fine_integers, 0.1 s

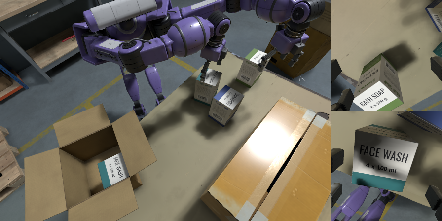R 424 312 224, 0 -2 -100, 65 -76 1, 128. L 540 574 261, 0 0 -100, 0 -100 0, 128. Camera 941 -36 842, -52 10 -85, 32 94 -8
42403,31218,22393,29317,10932,-152,12794,54023,57408,26096,31394,15,-10,12799

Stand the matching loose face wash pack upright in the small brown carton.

42434,32426,22393,29322,11095,-4,12796,54001,57298,26096,31413,25,3,12800
